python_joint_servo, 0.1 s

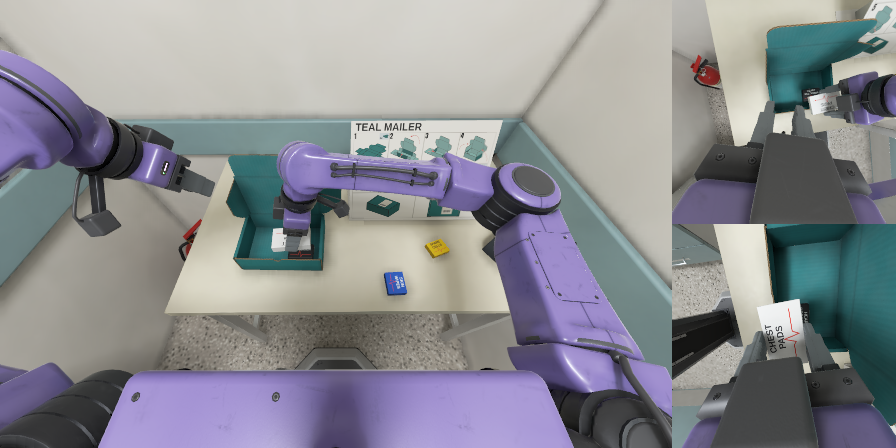R joints 94 12 93 98 -55 -94 19, 405 104 157, -3 25 -97, 100 8 -1, 54. L joints 124 80 93 133 -42 -109 73, 407 247 322, 46 -15 -88, -31 -95 0, 28. Torso joints 704. Base. Head 0 55. Camera 122 0 609, 57 0 -82, 0 -100 0
right.servo_j([1.633, 0.214, 1.621, 1.711, -0.958, -1.644, 0.339])
right.gripper.move(0.054)
left.servo_j([2.171, 1.397, 1.626, 2.319, -0.737, -1.898, 1.269])
left.gripper.move(0.028)
torso.move(0.704)
base.move(0.000, 0.000, 0.000)
head.move(-0.001, 0.961)

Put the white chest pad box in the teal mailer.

right.servo_j([1.584, -0.036, 1.588, 1.411, -1.057, -1.584, 0.345])
right.gripper.move(0.052)
left.servo_j([2.167, 1.401, 1.624, 2.324, -0.744, -1.891, 1.266])
torso.move(0.706)
